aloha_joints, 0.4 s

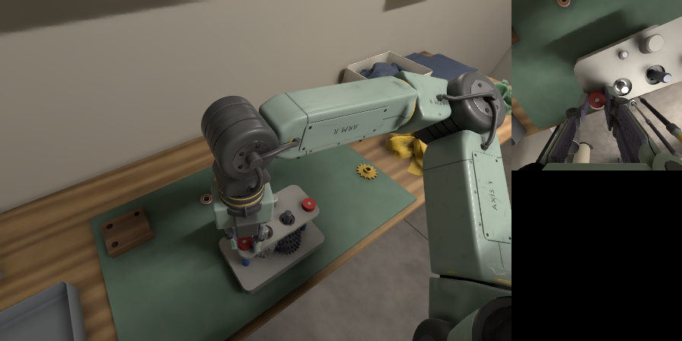R joints 48 112 -67 123 -59 95 105, 551 126 993, 0 0 -100, -40 -92 0, 26. Torso joints 618. Base. Camera 369 227 1421, 54 -37 -75, -56 -83 1
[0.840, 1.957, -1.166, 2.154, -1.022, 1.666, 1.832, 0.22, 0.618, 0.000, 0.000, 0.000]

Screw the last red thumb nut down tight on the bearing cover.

[0.852, 1.982, -1.174, 2.153, -1.012, 1.646, 2.688, 0.15, 0.618, 0.000, 0.000, 0.000]
